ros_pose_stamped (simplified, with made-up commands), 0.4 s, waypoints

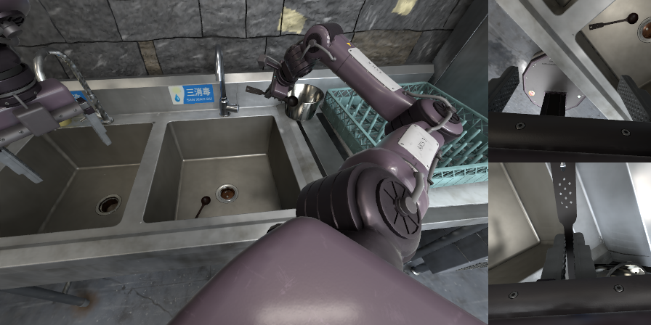R 458 -651 441, 59 -27 -76, 34 -77 53, 8. L 509 -61 551, 0 0 -100, 0 -100 0, 110. Camera 104 -65 811, 42 -52 -74, -78 -63 0
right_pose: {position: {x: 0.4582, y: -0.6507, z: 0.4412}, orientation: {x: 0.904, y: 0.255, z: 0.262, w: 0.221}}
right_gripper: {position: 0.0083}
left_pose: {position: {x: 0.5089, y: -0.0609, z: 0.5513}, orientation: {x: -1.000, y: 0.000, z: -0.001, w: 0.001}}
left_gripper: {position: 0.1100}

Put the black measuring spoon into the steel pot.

right_pose: {position: {x: 0.4417, y: -0.7838, z: 0.4911}, orientation: {x: 0.910, y: 0.074, z: 0.369, w: 0.176}}
right_gripper: {position: 0.0000}
left_pose: {position: {x: 0.5091, y: -0.0610, z: 0.5512}, orientation: {x: -1.000, y: 0.000, z: 0.000, w: 0.001}}
